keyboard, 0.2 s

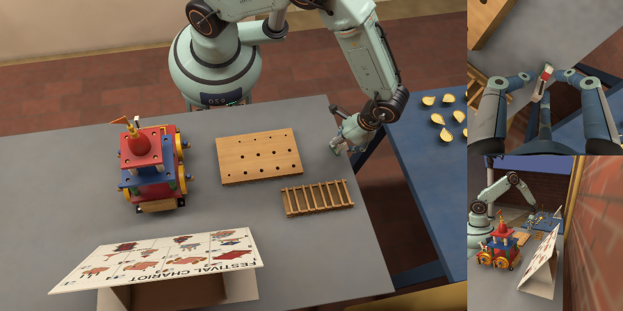R 324 911 514, -16 98 12, 89 9 45, 36, tips 0 -26 147, 23 13 147, -23 13 147. Base. Camera 968, -1 89 46, 100 1 0

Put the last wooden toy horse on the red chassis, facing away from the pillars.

> f9 x1
